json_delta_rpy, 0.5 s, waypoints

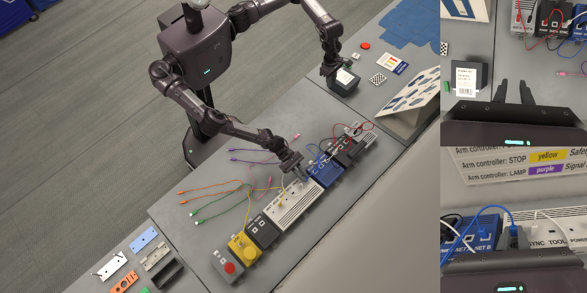R 728 3 66, 92 -1 -39, -1 -100 0, 15. L 514 412 213, 26 0 -97, 0 -100 0, 26. Base. Camera 946 -539 1438, -40 24 -88, 67 74 -10

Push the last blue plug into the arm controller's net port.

{"right": {"position": {"x": 0.7, "y": 0.1, "z": -2.8}, "rotation": {"roll": -0.5, "pitch": 1.3, "yaw": 0.4}, "grip": 0.27}, "left": {"position": {"x": 1.1, "y": 0.4, "z": -0.8}, "rotation": {"roll": 0.0, "pitch": 0.1, "yaw": 0.0}}, "base": {"forward": 0.0, "left": 0.1, "turn_left": 0.0}}
